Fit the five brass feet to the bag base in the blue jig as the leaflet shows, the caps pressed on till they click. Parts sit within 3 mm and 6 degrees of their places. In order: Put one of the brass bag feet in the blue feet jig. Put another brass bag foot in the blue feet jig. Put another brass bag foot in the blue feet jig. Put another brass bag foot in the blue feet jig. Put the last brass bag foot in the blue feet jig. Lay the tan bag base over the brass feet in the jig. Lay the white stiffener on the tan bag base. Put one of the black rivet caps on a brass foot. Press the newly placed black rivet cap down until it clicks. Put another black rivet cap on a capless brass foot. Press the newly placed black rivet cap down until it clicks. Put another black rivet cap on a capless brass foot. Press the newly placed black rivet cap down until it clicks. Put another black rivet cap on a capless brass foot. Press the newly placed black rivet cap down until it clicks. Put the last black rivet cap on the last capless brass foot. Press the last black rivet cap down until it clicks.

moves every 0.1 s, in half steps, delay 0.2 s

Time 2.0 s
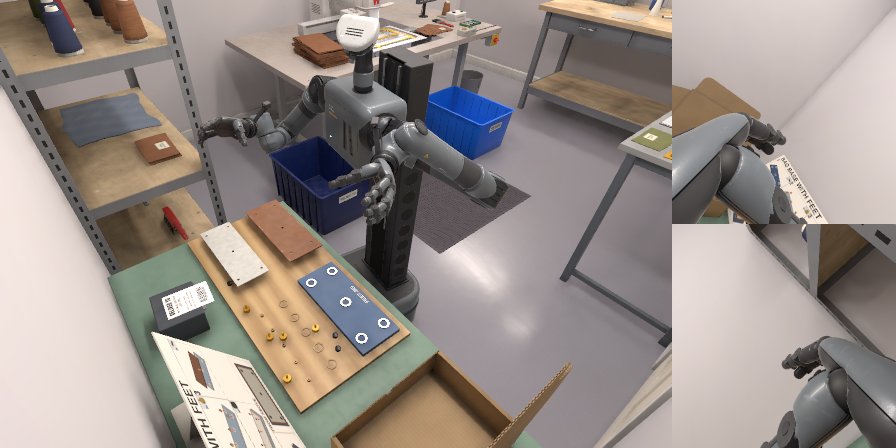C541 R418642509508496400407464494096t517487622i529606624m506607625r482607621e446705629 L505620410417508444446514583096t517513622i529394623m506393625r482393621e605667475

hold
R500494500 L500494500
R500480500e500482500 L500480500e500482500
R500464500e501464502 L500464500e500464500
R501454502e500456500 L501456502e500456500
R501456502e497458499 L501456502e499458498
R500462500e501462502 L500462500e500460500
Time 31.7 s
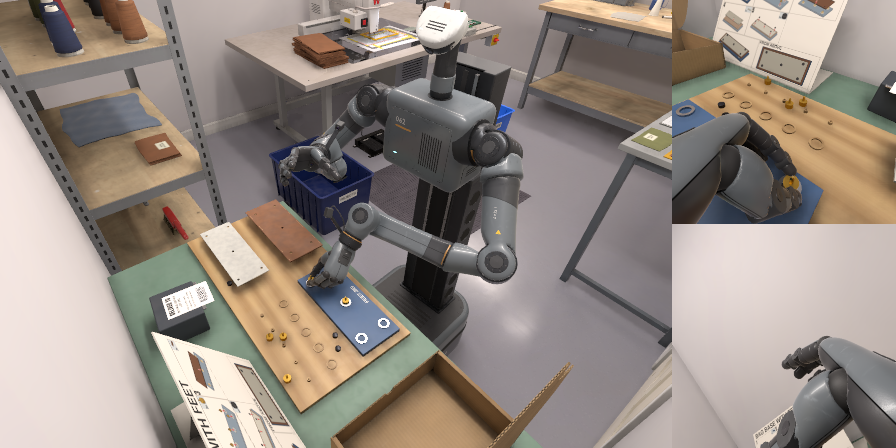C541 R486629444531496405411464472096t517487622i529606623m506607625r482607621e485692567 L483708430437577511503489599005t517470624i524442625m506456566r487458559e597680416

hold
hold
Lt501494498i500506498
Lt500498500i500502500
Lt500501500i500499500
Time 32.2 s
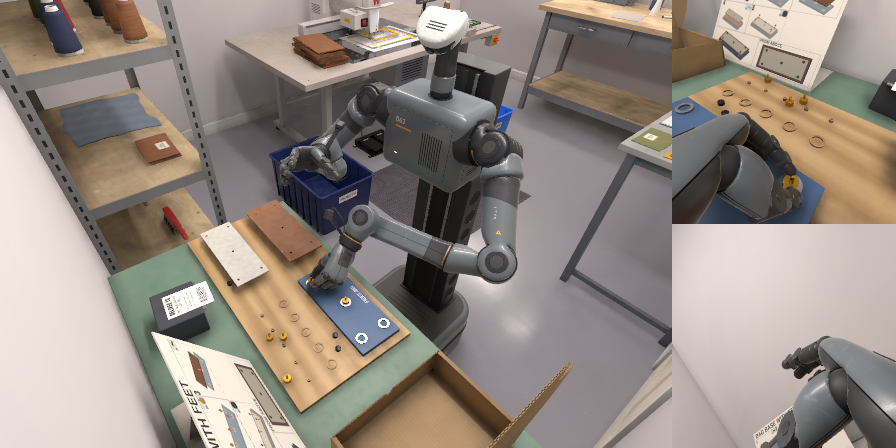C541 R486629444531496405411464472096t517487622i529606623m506607625r482607621e485692567 L483709430437577511503489599005t517470624i524442625m506456567r487459559e597681417

Lt500501500i500499500
Lt500502500i500498500
Lt500503500i500498500
Lt500506500i501493500m500500501r500500501
Lt500506499i501492499m500500504r500501504
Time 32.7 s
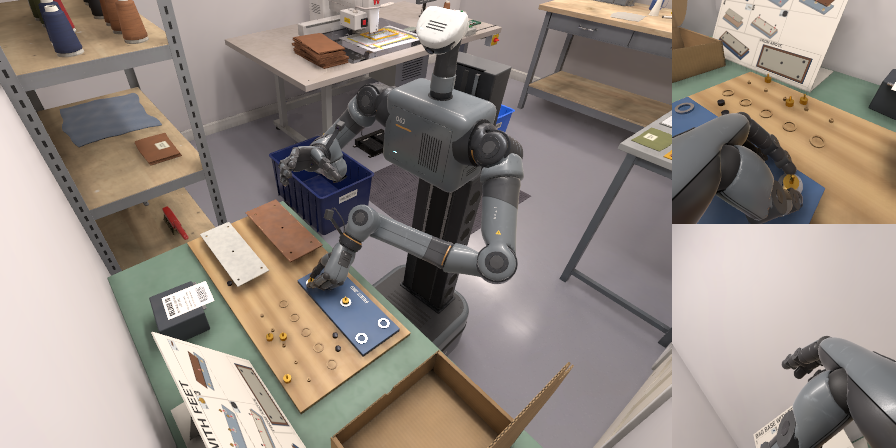C541 R486629444531496405411464472096t517487622i529606623m506607625r482607621e485692567 L483709430437577511503489599008t517472624i525439626m506456567r487459559e597681417

Lm500500506r500501505
Lt499500500i500499500m500500506r500501505
Lt499500500i500498500
L500496500t500499500m500500502r500500502
L500488500e498492493
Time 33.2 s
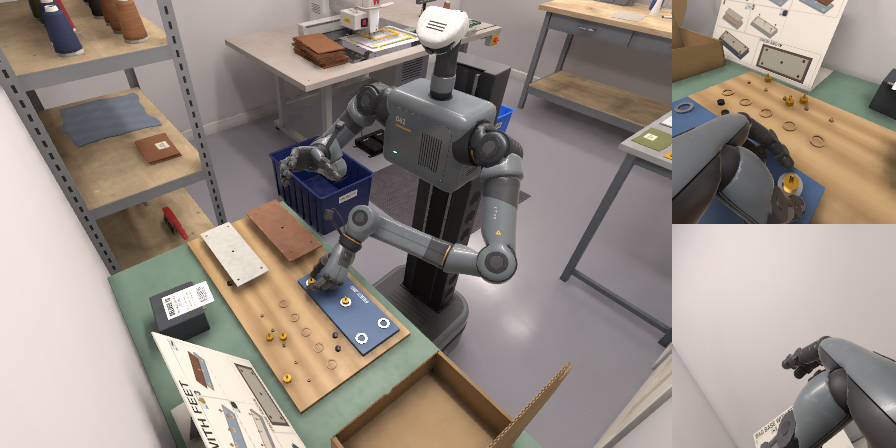C541 R486629444531496405411464472096t517487622i529606623m506607625r482607621e485692567 L483710430437577511503489599017t517478624i525432625m506456573r487460565e597681417

L500472500e495486490
L500456497e492486491
L497450482500492500500e487486491
L497458463500482500500
L495476442500474500500
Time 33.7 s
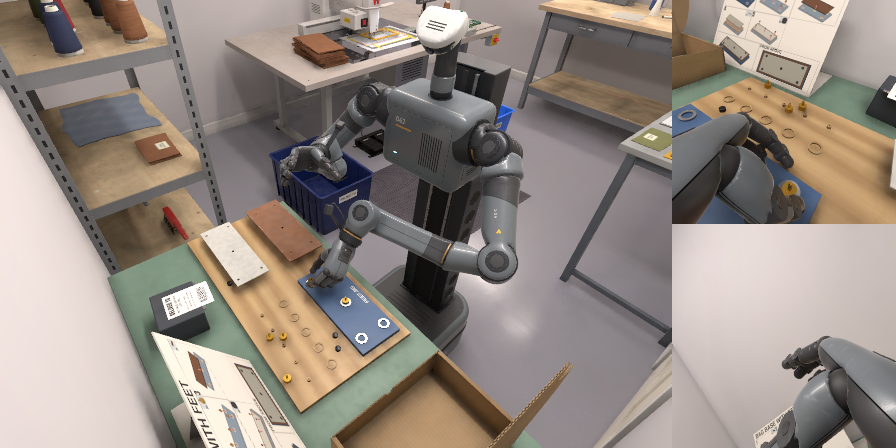C541 R486629444531496405411464472096t517487622i529606623m506607625r482607621e485692567 L483704429437577511503489599017t517477624i526430625m506456574r487460566e596678415

L492494427500468500500
L492502421500464500500
L492504424500464500500e472494502
L492504424498464499500
L492504424498466499500
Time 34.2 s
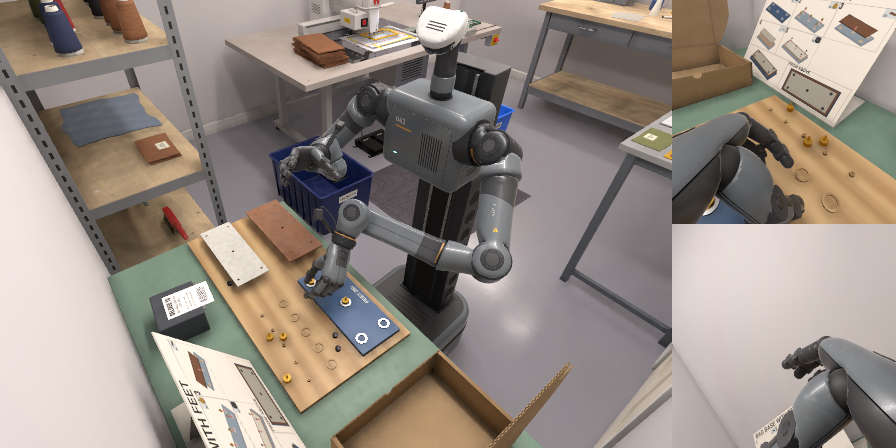C541 R486629444531496405411464472096t517487622i529606623m506607625r482607621e485692567 L481698412436577495478489597018t517477624i526430625m506456574r487460566e590677415

L492502421500464500500
L492504424500464500500
L492502424500464500500e458484506
L492504424499466502500e455480506
L492510427497468500500e457482510
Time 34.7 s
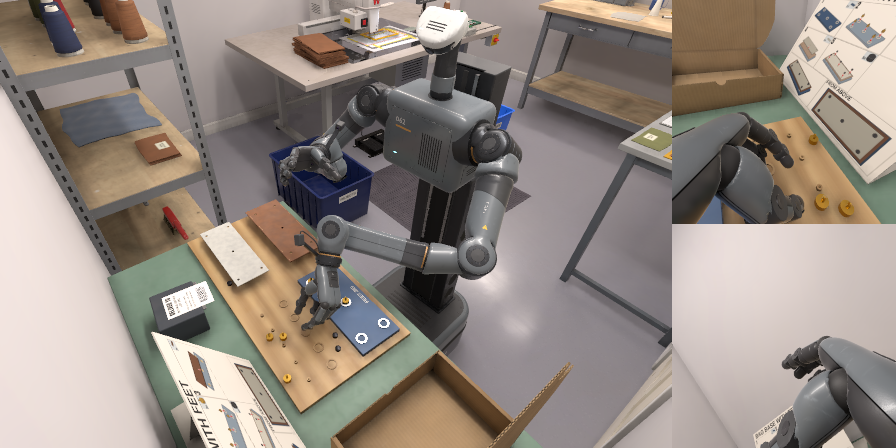C541 R486629444531496405411464472096t517487622i529606623m506607625r482607621e485692567 L478700388443578472444489582018t517477624i526430625m506456574r487460566e578674417

L493518435498474499500
L494528455500486500500
L498532475
L501522490
hold
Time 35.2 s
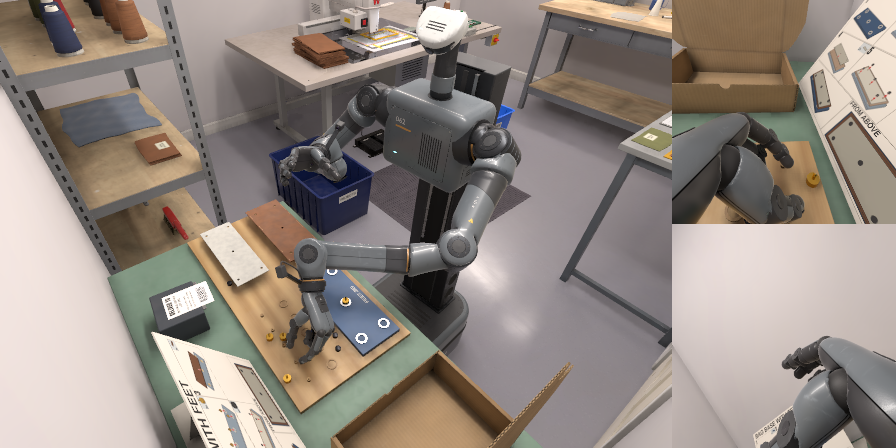C541 R486629444531496405411464472096t517487622i529606623m506607625r482607621e485692567 L476703372451577460427489568018t517477624i526430625m506456574r487460566e570671420

L500500500500500500500
L500500500
hold
hold
hold
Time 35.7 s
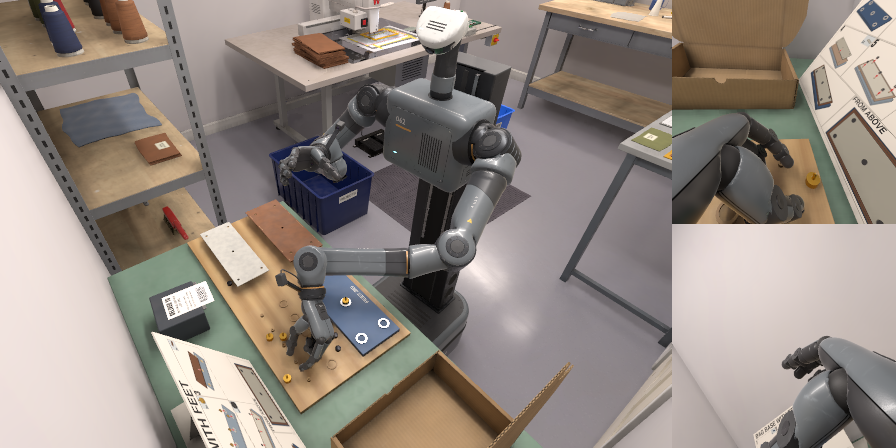C541 R486629444531496405411464472096t517487622i529606623m506607625r482607621e485692567 L476706370451577460427489568018t517477624i526430625m506456574r487460566e570672420

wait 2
L489510485
L479518469
L478520465
L481520470t500497500i500502500
L487518481499500502500t500495500i500505500
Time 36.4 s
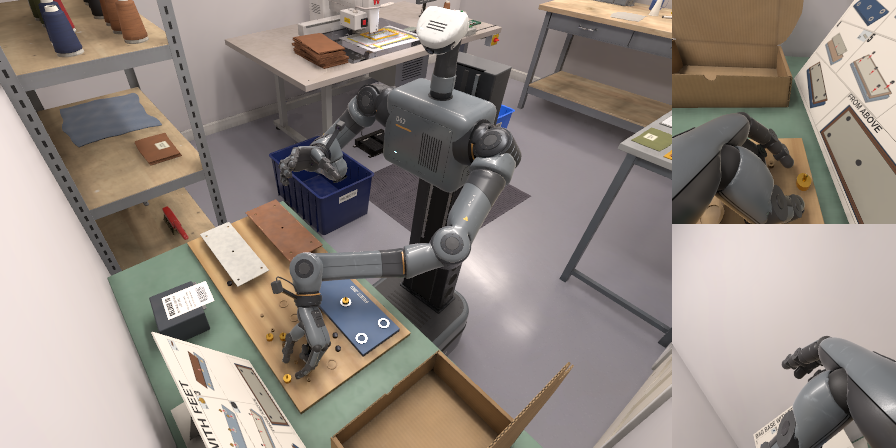C541 R486629444531496405411464472096t517487622i529606623m506607625r482607621e485692567 L473710365451577460427489568018t517477624i526430625m506456574r487460566e565670422

L497514495t500495500
L500508500t500496500i500505500
Lt500496500i500505500
Lt499496500i499505500
Lt499495500i499505500
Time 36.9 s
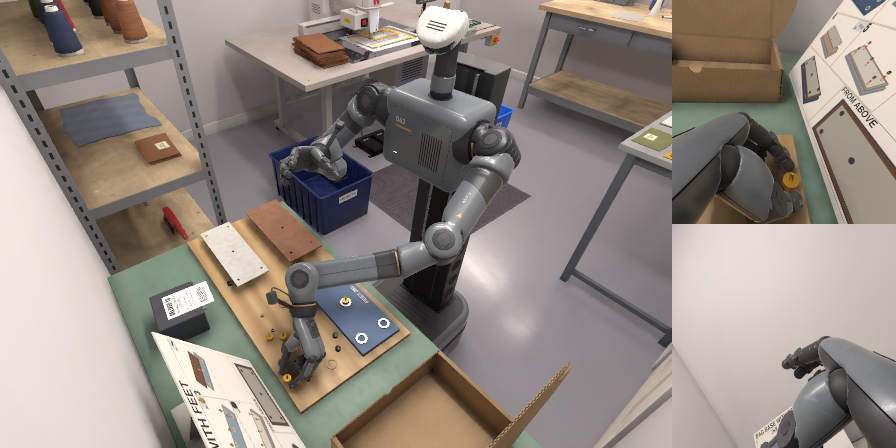C541 R486629444531496405411464472096t517487622i529606623m506607625r482607621e485692567 L471712363450577459427489568010t518473624i525436625m506456574r487460566e562670424

Lt499494500i499505500
Lt500497499i500502499
Lt500493498i500505498m500500499r500500499
Lt500488496i499509496m500500497r500500497
L501502498t500485496i499511496
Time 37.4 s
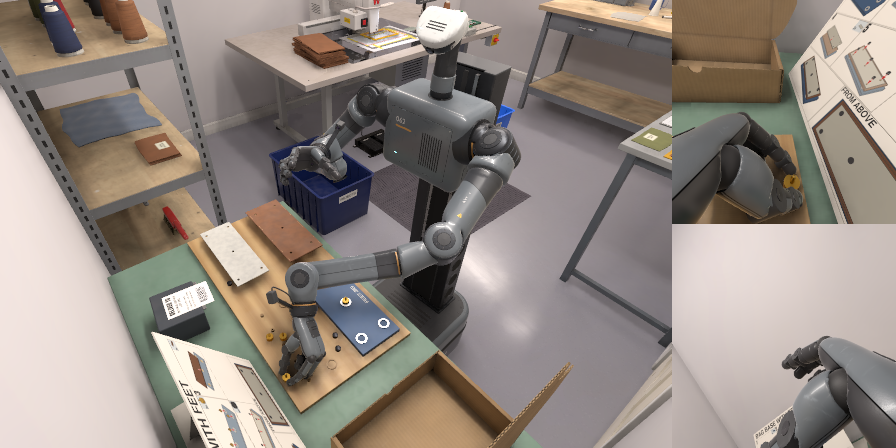C541 R486629444531496405411464472096t517487622i529606623m506607625r482607621e485692567 L471712363450577459427489568006t517471624i525441625m506456574r487460566e563670424

L501498498m500500497r500500497
L503490497t501487496m500500497r500500497
L501470498m500500497r500500497
L503452503t503492498i499508498m500500497r500500497e507484482
L525446517500504500500t503495499i499505498m500500497r500500497
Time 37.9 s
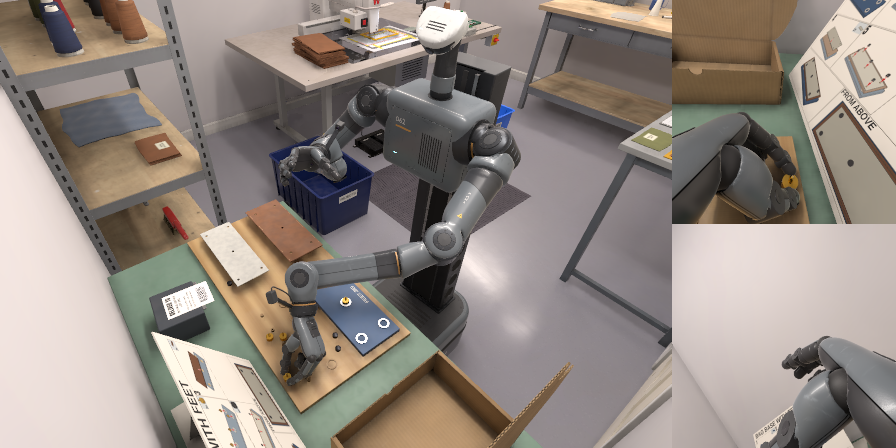C541 R486629444531496405411464472096t517487622i529606623m506607625r482607621e485692567 L471711362451577459427489568003t515469623i525441625m506456570r487460562e563670423

L552452529500508500500i499506498m500500497r500499498
L576472540500510500500m500499498
L588492548500512500500t502493498i499508497r500499500e606530473
L593500555500514500500t502491498i499509497m500499499r500499499e611524480
L593502555501516498500t502490498i499510497m500500499e610520490
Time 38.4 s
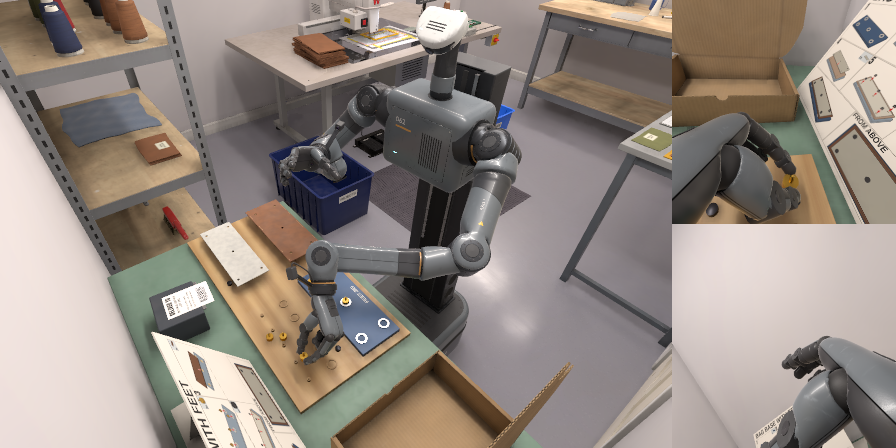C541 R486629444532496405411464472096t517487622i529606623m506607625r482607621e485692567 L484700370448577462432489572005t516469623i525441625m506456565r487459558e577671416

L593502555501516498500t503489497i499511496m500500499r500499499e607514495
L593502555501514498500t503488497i499512496m500500499r500499499e606506500
L592504553500514500500e605498507
L584504550500514500500e597492510
L561514537501510498500e573492511
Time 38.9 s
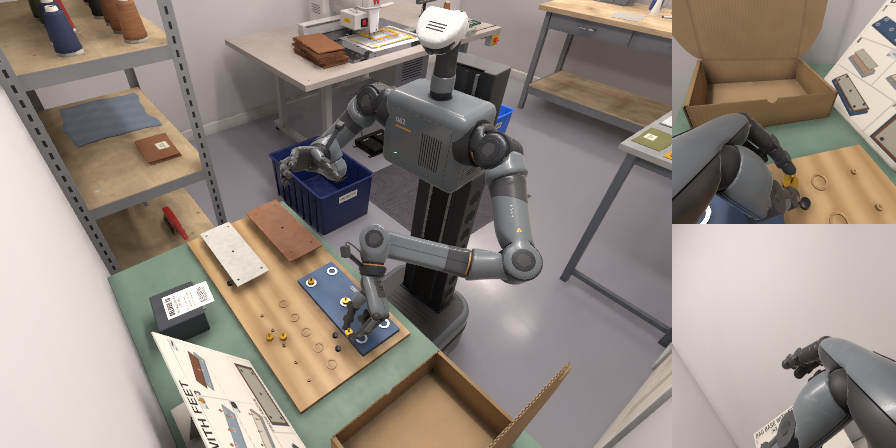C541 R486629444532496405411464472096t517487622i529606623m506607625r482607621e484692567 L509700385443577470443489581004t516469624i525441625m506455564r486457557e607676413

L535522520e542496510
L513516509500502500500t503490497i499510496
L503508503t503494499i499507498
L502502501501500498500t503495499i499506498m500500501r500501501
Lm500500502
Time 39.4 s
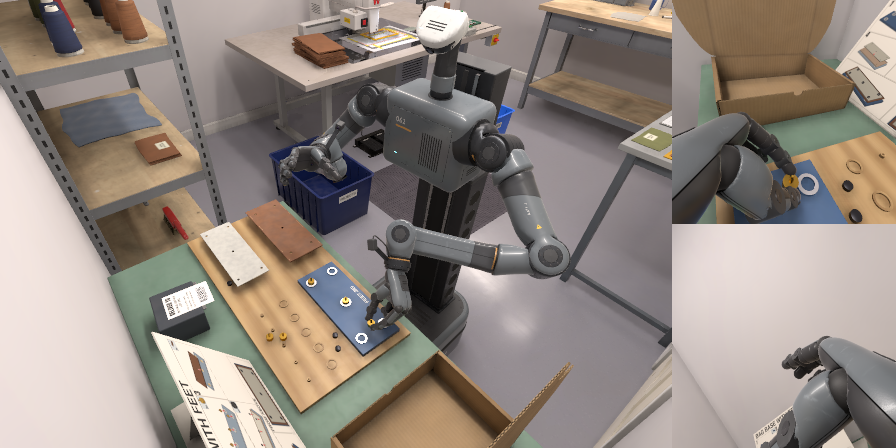C541 R486629444532496405411464472096t517487622i529606623m506607625r482607621e485692567 L521703392441577474448489585005t517469624i525441625m506455564r486457557e624674415

Lr500501502
L497500497i499506498
L485508487
L474514478499500502500
L476516476
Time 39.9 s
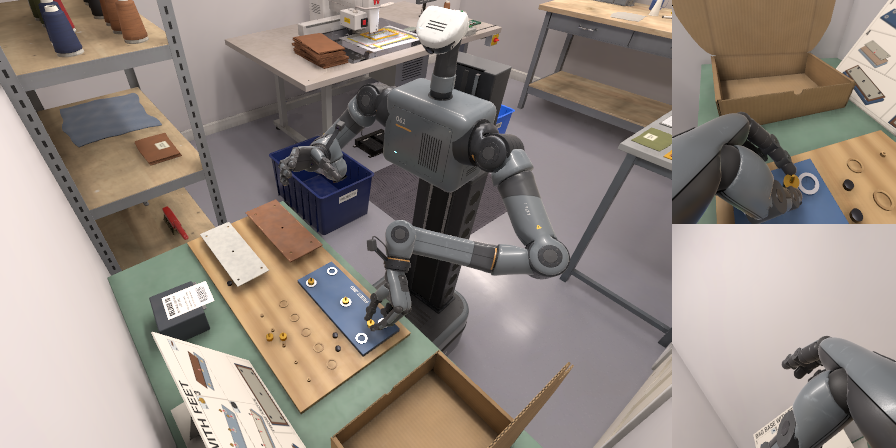C541 R486629444531496405411464472096t517487622i529606623m506607625r482607621e485692567 L520704391442577474448489585005t518470624i525441625m506455566r487458559e624675415

L480516480
L488512489
L497510497
L500510500
L500510500
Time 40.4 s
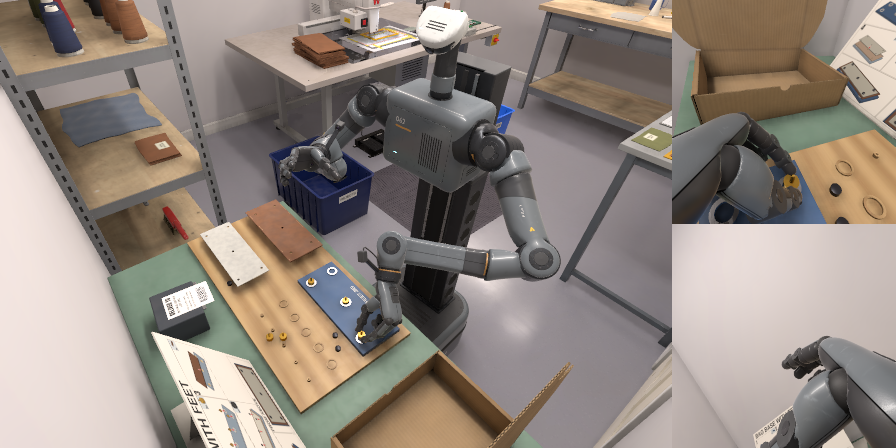C541 R486629444531496405411464472096t517487622i529606623m506607625r482607621e485692567 L515708386441577474448489585005t518470624i525441625m506455566r487458559e619677415

L500506500
hold
hold
Lt501497499i500503499
Lt499500500i500501500
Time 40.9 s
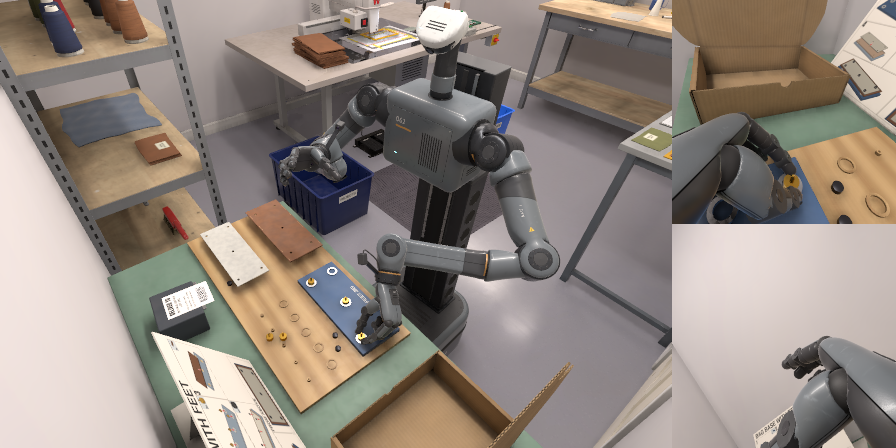C541 R486629444531496405411464472096t517487622i529606623m506607625r482607621e485692567 L515709386441577474448489585005t518470624i525441625m506455566r487458559e619677415

Lt500501500i500499500
Lt500502500i500498500
Lt500502500i500498500
Lt500503500i500497500
Lt500504500i501495500m500501503r500501503
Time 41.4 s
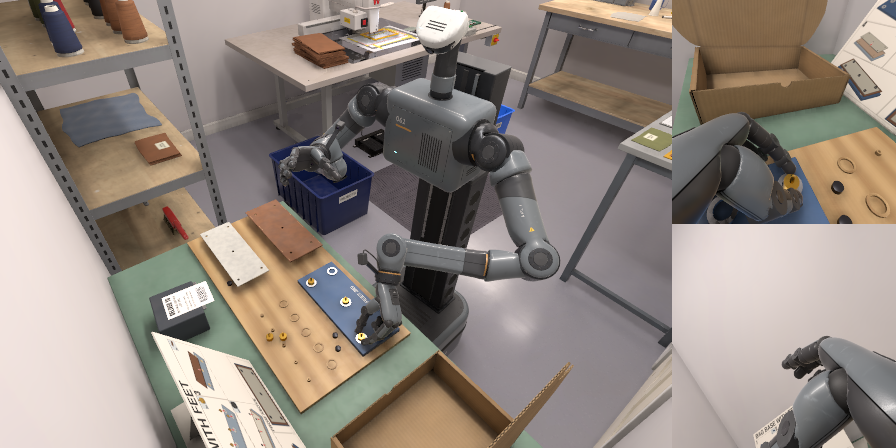C541 R486629444531496405411464472096t517487622i529606623m506607625r482607621e485692567 L515709386441577474448489585009t518472624i525439625m506455566r487458559e619677415

Lt500501500m500500505r500501505
Lm500500506r500501505
Lt499499500m500500505r500500504
L500498500t499503500i500496500m500501504r500500503
L500494500
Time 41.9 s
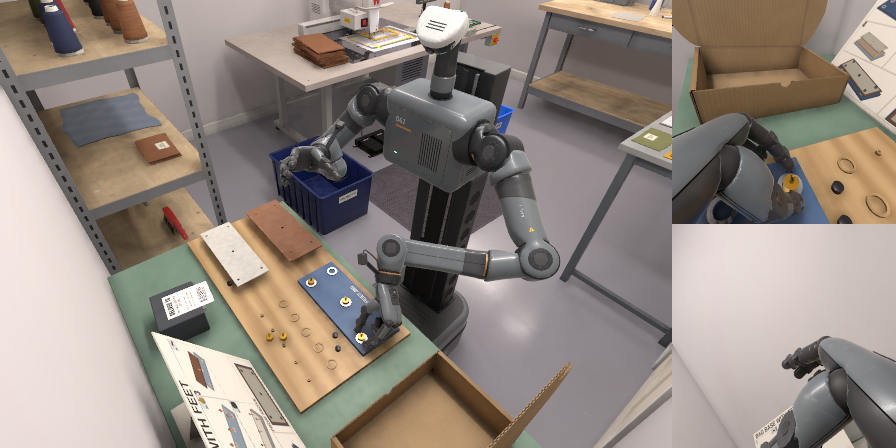C541 R486629444531496405411464472096t517487622i529606623m506607625r482607621e485692567 L515709386441577474448489585013t518474624i525434625m506456572r487460564e619677415

L500480500m500500501e499490492
L502460501e498484487
L494452500498506499500
L482452500498514496500
L470466498498524496500
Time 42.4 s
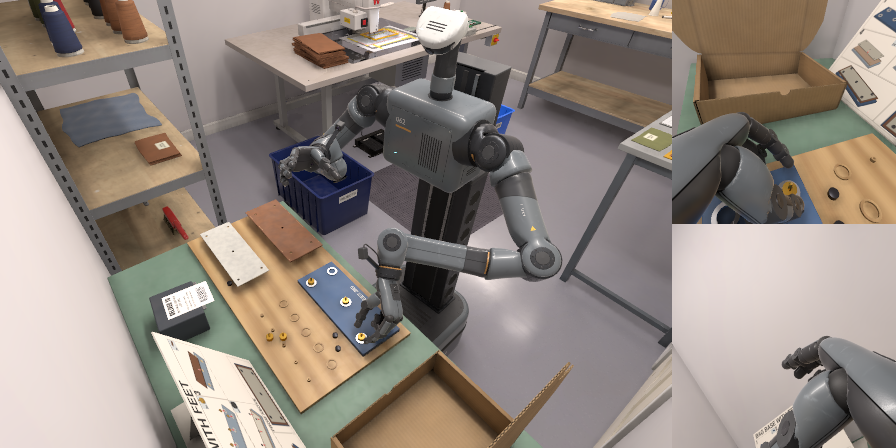C541 R486629444532496405411464472096t517487622i529606623m506607625r482607621e484692567 L515702386441577475450490586018t517477624i526430625m506456575r487459566e619674413

L464484495498530496500
L461496496498534493500
L459500496498536493500e495478488
L457498497500536494500e493476486
L459498496500536494500
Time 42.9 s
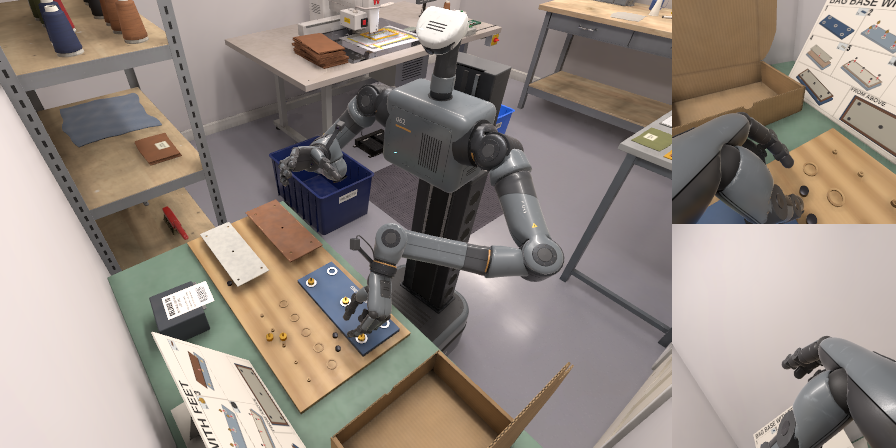C541 R486629444531496405411464472096t517487622i529606623m506607625r482607621e485692567 L505698386441580490475493597018t517477624i526430625m506456575r487459566e616669410

L459500496498536493500
L457500497498536493500
L457502497500536494500
L456500496500536494500
L456500496500536494500
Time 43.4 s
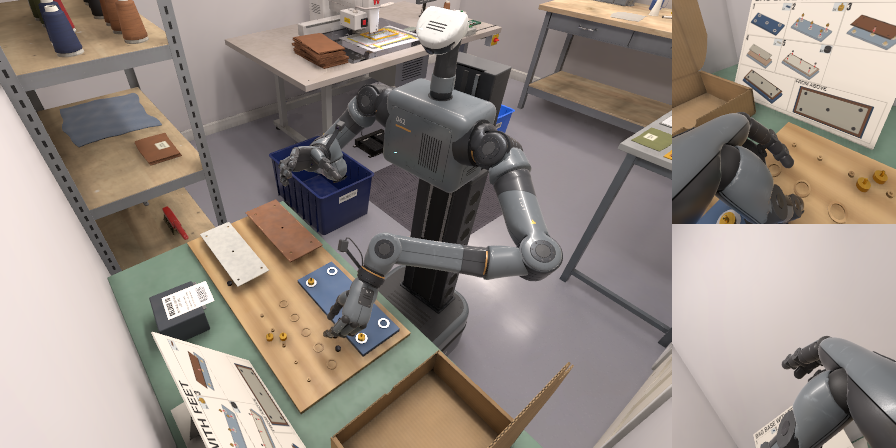C541 R486629444531496405411464472096t517487622i529606623m506607625r482607621e485692567 L493698386446584509509495599018t517477624i526430625m506456575r487459566e612665407

L457500497498536496500
L457500497497536495500
L456500496498536493500e461476490
L456502496500534494500e460476491
L457508497498532496500
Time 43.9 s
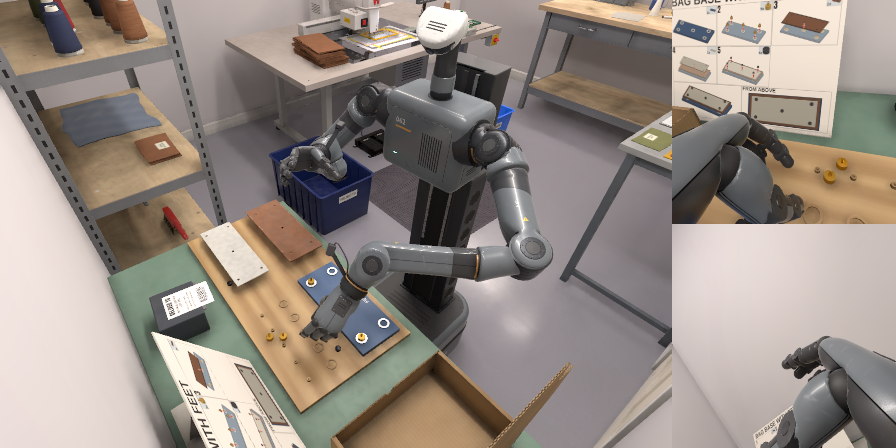C541 R486629444531496405411464472096t517487622i529606623m506607625r482607621e485692567 L482698386456587524539495592018t517477624i526430625m506456575r487459566e605662406

L463522500498522496500
L473532500
L484530500500502500500
L494514500
L500504500
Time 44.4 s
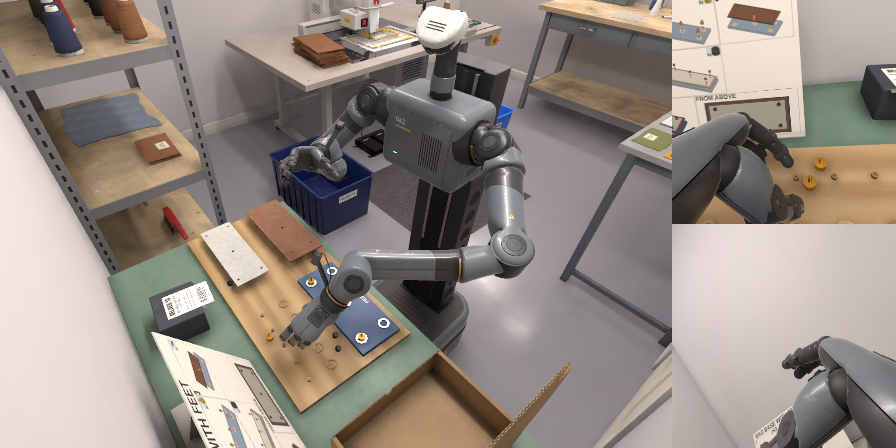C541 R486629444531496405411464472096t517487622i529606623m506607625r482607621e485692567 L473703386465588531556493582018t517477624i526430625m506456575r487459566e595660405

hold
hold
L485514505
L474526509
L472530510498498499500
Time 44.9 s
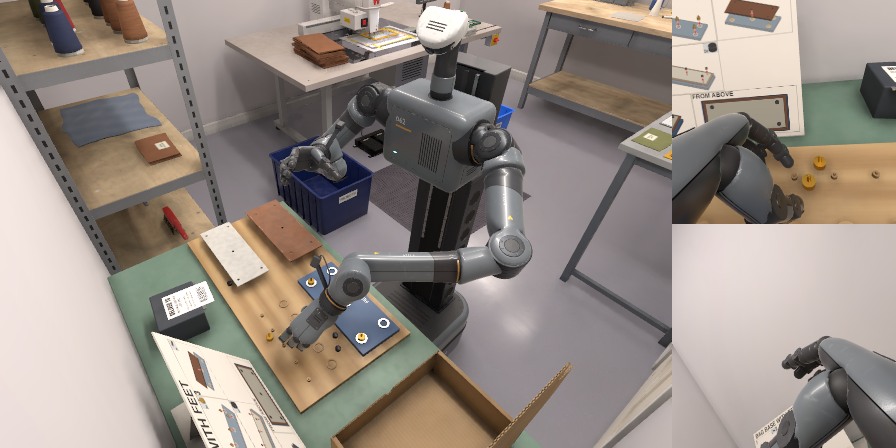C541 R486629444531496405411464472096t517487622i529606623m506607625r482607621e485692567 L472705386465588531556493582018t517477624i526430625m506456575r487459566e594661406

L476528509t500495500i499504500
L485522505t500493500i499506500
L496514502500500500500t500493500i499507500
L501508498t500494500i499507500
Lt500494499i499507499
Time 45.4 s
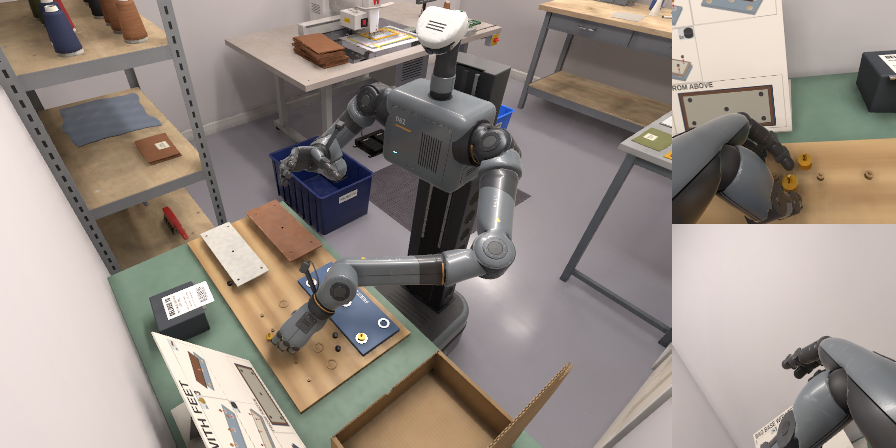C541 R486629444531496405411464472096t517487622i529606623m506607625r482607621e485692567 L466712388465589531556493583010t517472624i525434625m506456575r487459566e587664409

Lt500493499i500507499
Lt500496499i500502499
Lt500492498i499506498m500500499r500500499
Lt501487496i499510496m500500497r500500497
Lt501485495i499511496
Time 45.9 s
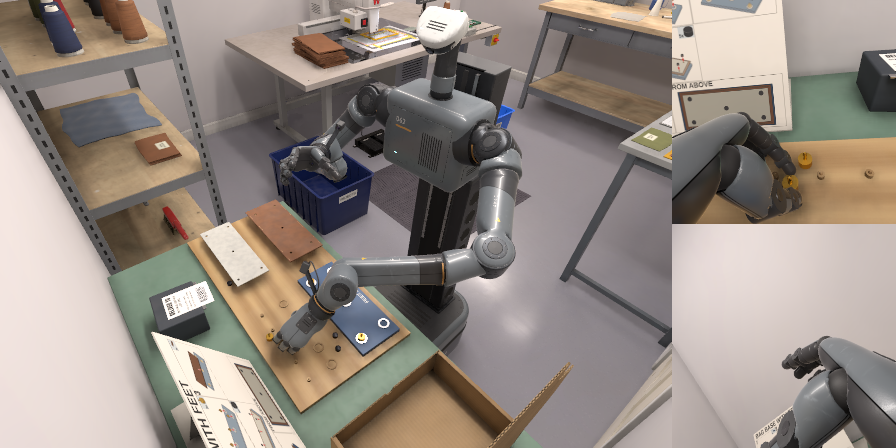C541 R486629444531496405411464472096t517487622i529606623m506607625r482607621e485692567 L466712388465588531556493583006t517471624i525441625m506456574r487459566e587665409

Lt501485496m500500497r500500497
Lt501486496m500500497r500500497
L501498498m500500497r500500497
L501492498m500500497r500500497
L498474499t502489497i499509497m500500497r500500497
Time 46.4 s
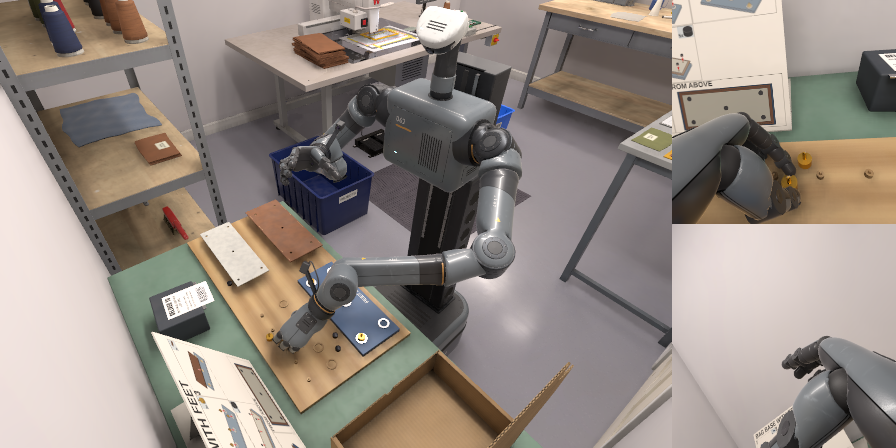C541 R486629444531496405411464472096t517487622i529606623m506607625r482607621e485692567 L466712388465588531556493583004t516469624i525442625m506456570r487459562e587665409

L502456504t503493498i499506498m500500497
L514444520500494500500t504494499i500505499r500499499e519478487
L528446541500488500500t503494499
L545466564500482500500t502493499i499506498
L555490580501478498500t501492498i499508497r500499500
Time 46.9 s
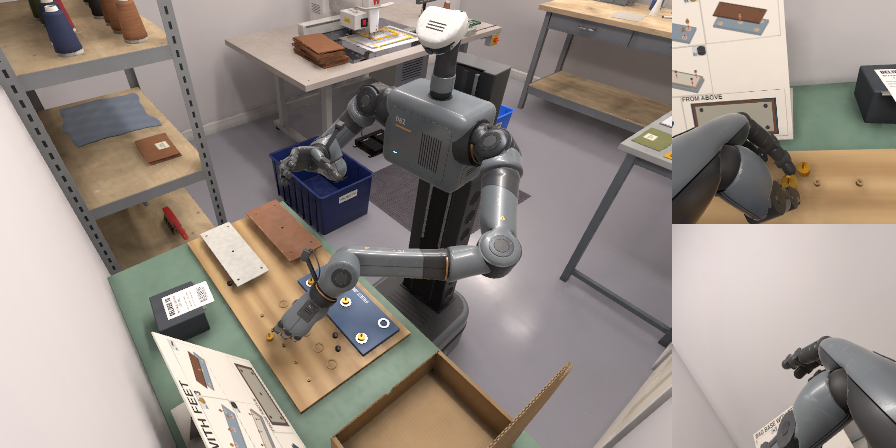C541 R486629444532496405411464472096t517487622i529606623m506607625r482607621e485692567 L468702391464589529553494585004t517469624i525440625m506456566r487459558e589662407

L557498587501476498500t501491498i499509497m500499499e541520504
L559498588500476500500t502489497i499510496r500499499e534520506
L560500589500476500500t503488497i499511496m500499499e526524510
L560502589501476498500t503487496i499512495m500500499e516526512
L559502591501476498500i499512496r500500499e507528514
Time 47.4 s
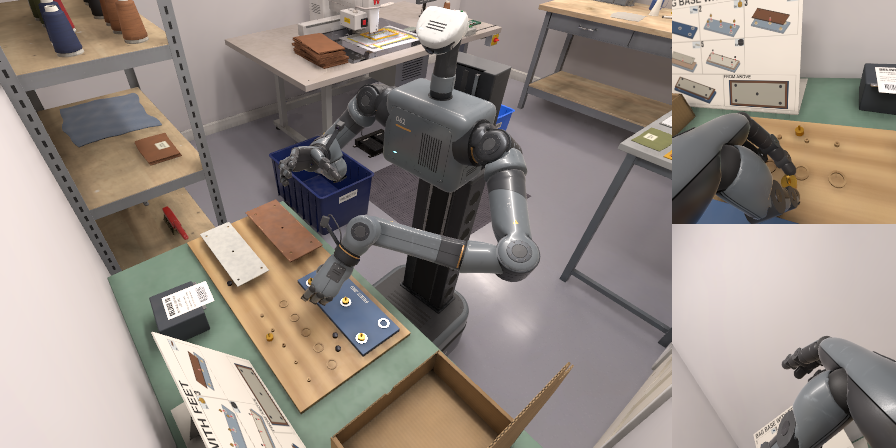C541 R486629444532496405411464472096t517487622i529606623m506607625r482607621e485692567 L483699412458588520533494594004t516469624i525441625m506455565r486457558e600665407

L557500590501474498500e497532516
L557500587501476498500e489534519
L552502580500478500500e483536522
L537512558500484500500e486530519
L521522534501490498500e493520515
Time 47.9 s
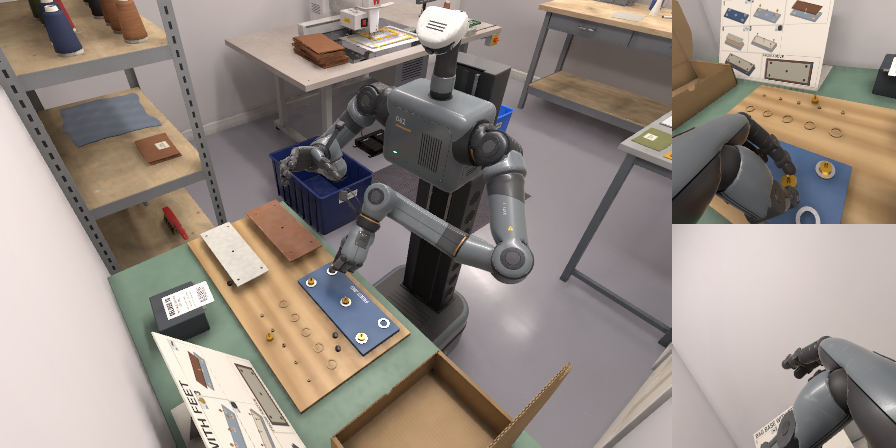C541 R486629444532496405411464472096t517487622i529606623m506607625r482607621e485692567 L501698437453588509509494599003t516468623i525441625m506455564r486457556e601675412

L508518515t503490498i499511496
Lt503494499i499508498
Lt503495499i499506498m500500501r500500501
Lm500500502r500501502
L498502499
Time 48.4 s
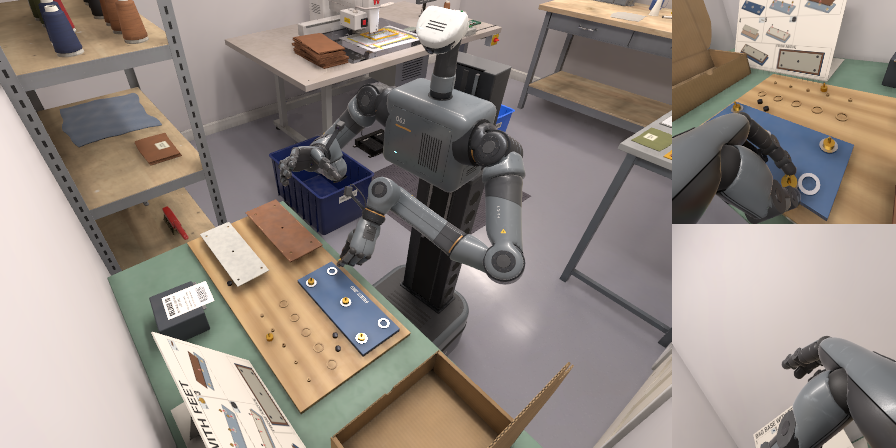C541 R486629444531496405411464472096t517487622i529606623m506607625r482607621e485692567 L503702442453588508504494600005t517469624i525441625m506455564r486457556e600678414

L484512497
L471522496
L470522495
L476520495
L486516498
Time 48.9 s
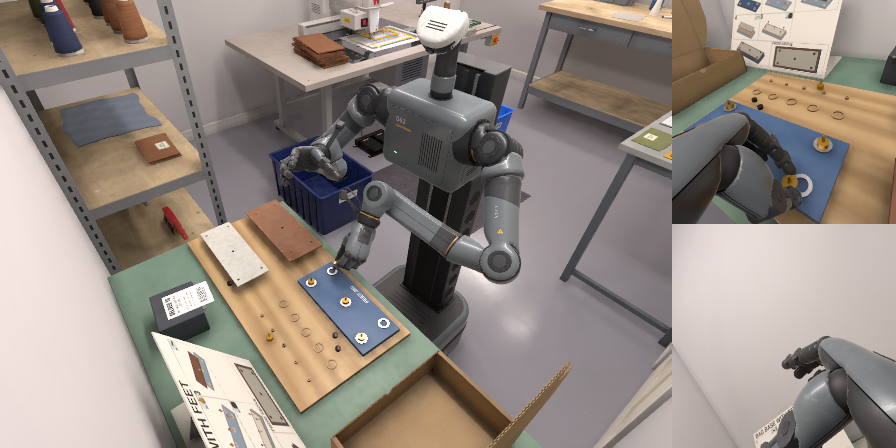C541 R486629444531496405411464472096t517487622i529606623m506607625r482607621e485692567 L499705441454588508504493600005t517469624i525441625m506455566r487458558e598679415

L497512500
L500510500
L500510500
hold
hold
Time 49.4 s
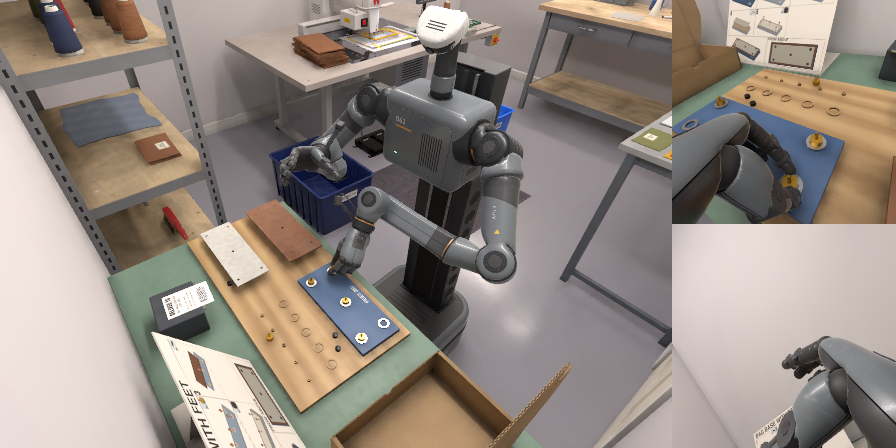C541 R486629444531496405411464472096t517487622i529606623m506607625r482607621e485692567 L497709440453588508504494600005t517469624i525441625m506455566r487458558e596680416

Lt501495499i500505498m500500501r500500501
Lt500498500i500502500m500500501r500500501
Lt500501500i500499500m500500499r500500499
Lt500502500i500499500m500500499r500500499
Lt500502500i500498500
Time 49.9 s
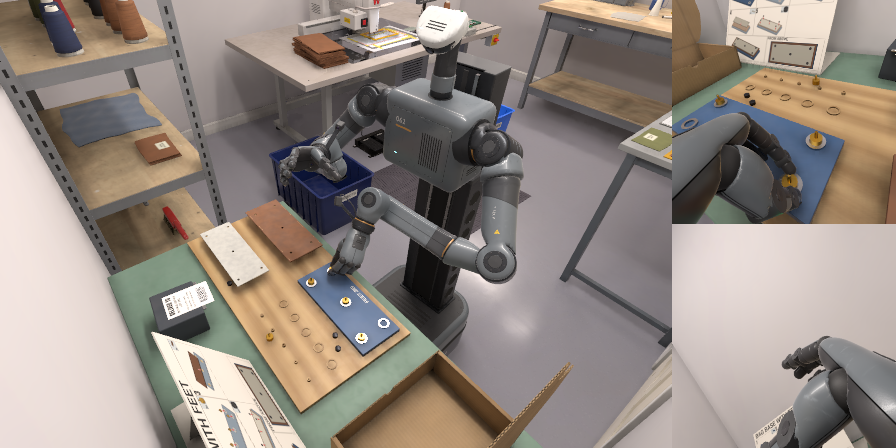C541 R486629444531496405411464472096t517487622i529606623m506607625r482607621e485692567 L497709441453588508504493600006t518470624i525440626m506455566r487458559e597680416

Lt500503500i500498500
Lt500506500i501494500m500500502r500500502
Lm500501505r500501505
Lt499504500i500497500m500500506r500501505
Lm500500505r500501505
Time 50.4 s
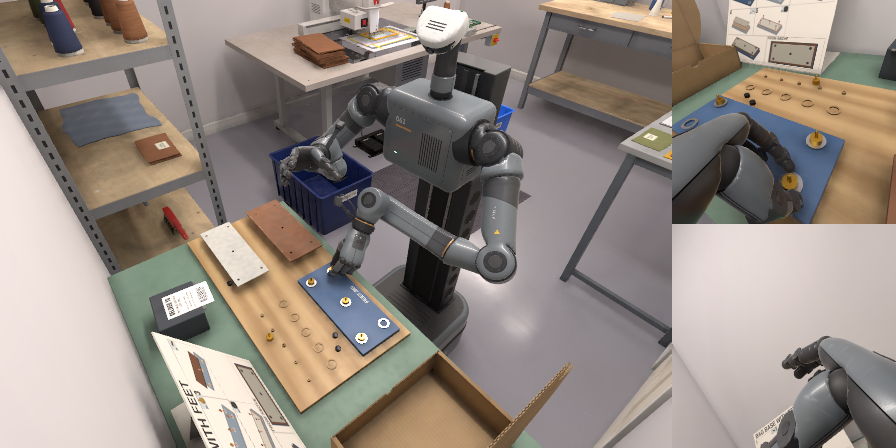C541 R486629444531496405411464472096t517487622i529606623m506607625r482607621e485692567 L497709441453588508504493600012t518474624i525435625m506455567r487458559e597680416

Lt498504499i500499499m500500504r500500504
L500496500t498505499i500497499
L500488500t499505499i500497500m500500502
L500470500t500499500e491488492
L498454499
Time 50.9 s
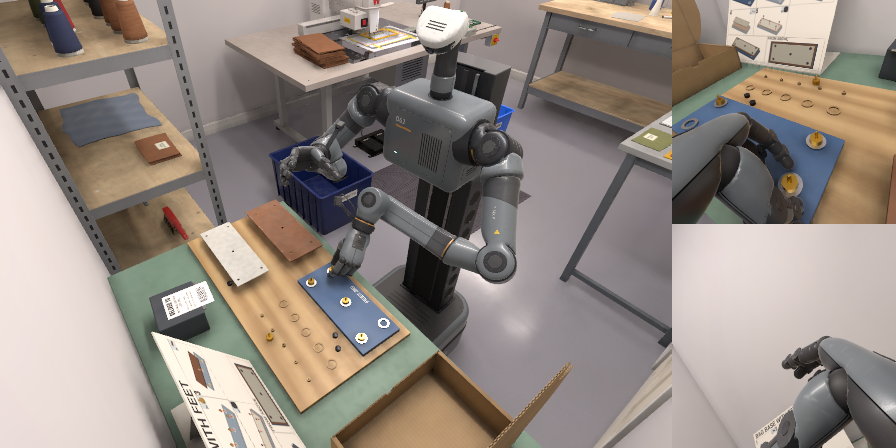C541 R486629444531496405411464472096t517487622i529606623m506607625r482607621e485692567 L497709440453588508504494600019t516479623i526431624m506456574r487459566e596680416

L489450485499492502500t501497501
L475460471499480504500
L464478456498472506500
L458496448499466507500e458500509
L456504443499464507500e457498510
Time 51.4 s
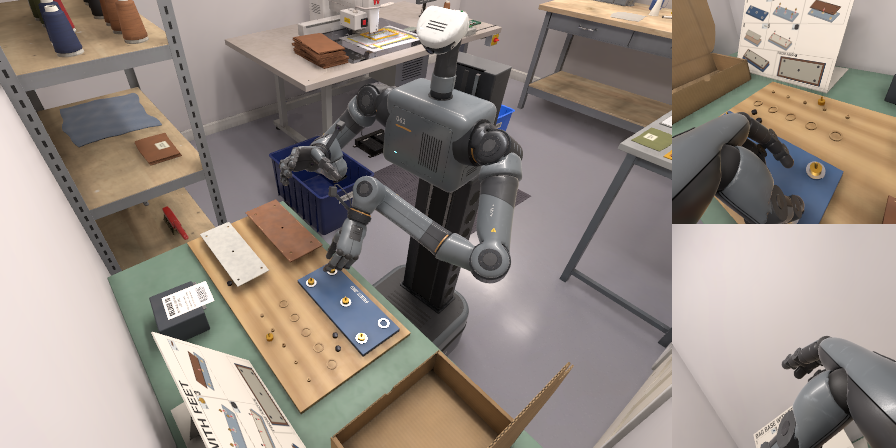C541 R486629444531496405411464472096t517487622i529606623m506607625r482607621e485692567 L493698436451587502494494600018t517477624i526430625m506456575r487459566e591678415

L455504442498464509500e456500514
L458504445498464509500e456498517
L458504445498464509500e452496519
L455504445498464509500e450494520
L455504445498464509500e446490522
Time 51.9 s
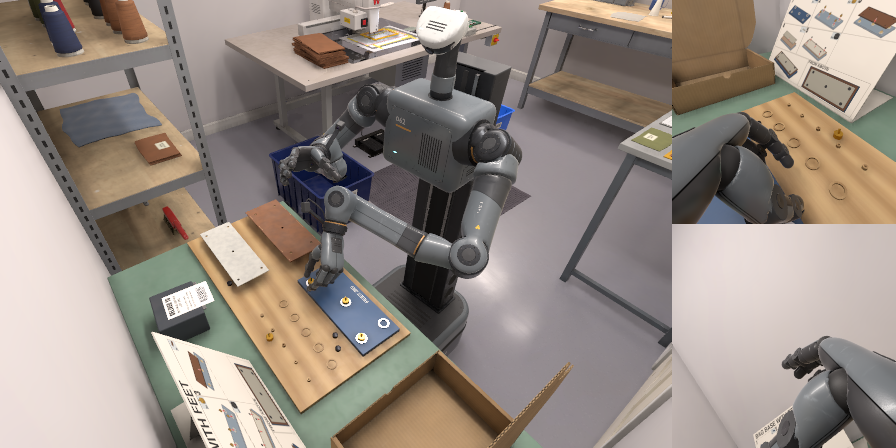C541 R486629444531496405411464472096t517487622i529606623m506607625r482607621e485692567 L481698420447583484462494592018t517477624i526430625m506456575r487459566e579678419

L455502445498464509500e445484524
L456504443498464509500e442480527
L457510446498468509500
L460516452498472509500
L472528465499482504500
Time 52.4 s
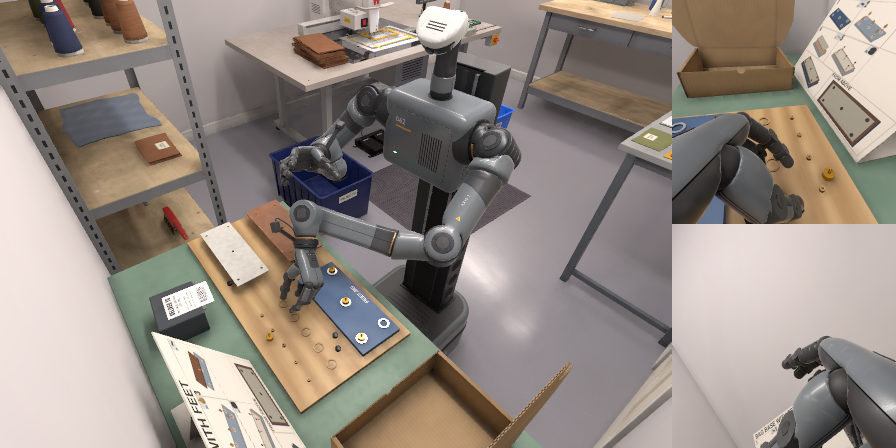C541 R486629444531496405411464472096t517487622i529606623m506607625r482607621e485692567 L468700403450579464433491574018t517477624i526430625m506456575r487459566e564674426

L484534478
L494524489
hold
hold
hold
